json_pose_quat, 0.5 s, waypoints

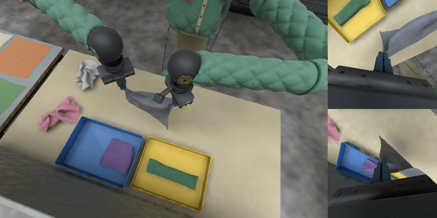R 730 -156 332, 0 -1 -100, -70 72 -1, 2. L 730 66 331, 0 0 -100, -71 -70 0, 2. Base. Camera 988 84 847, -39 -9 -92, -31 95 4
{"right": {"position": [0.730, -0.156, 0.332], "rotation": [0.002, 0.376, -0.927, 0.004], "gripper": 0.002}, "left": {"position": [0.730, 0.066, 0.331], "rotation": [0.002, -0.922, 0.387, 0.000], "gripper": 0.002}, "base": [0.000, 0.000, 0.000]}

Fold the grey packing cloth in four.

{"right": {"position": [0.730, -0.156, 0.331], "gripper": 0.000}, "left": {"gripper": 0.000}}
